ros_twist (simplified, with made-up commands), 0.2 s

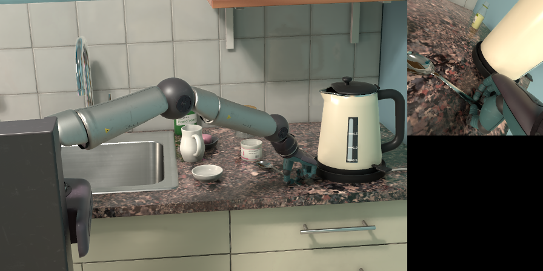R 453 -678 180, 8 4 -100, 48 -88 0, 4, tips 17 29 106, 19 53 108, 6 43 74, -10 40 66, -22 39 60. Camera -1260 -211 920, 94 -11 -31, -13 -99 -3

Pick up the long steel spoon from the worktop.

twist: {linear: {x: -0.030, y: 0.027, z: 0.012}, angular: {x: 0.00, y: 0.00, z: -0.13}}
gripper: {position: 0.000}
thumb: {thumb_x: 0.003, thumb_y: 0.017, thumb_z: -0.007}
index: {index_x: 0.002, index_y: -0.017, index_z: -0.010}
middle: {middle_x: 0.000, middle_y: 0.000, middle_z: -0.008}
ring: {ring_x: 0.000, ring_y: 0.000, ring_z: -0.008}
little: {little_x: 0.003, little_y: 0.003, little_z: -0.007}
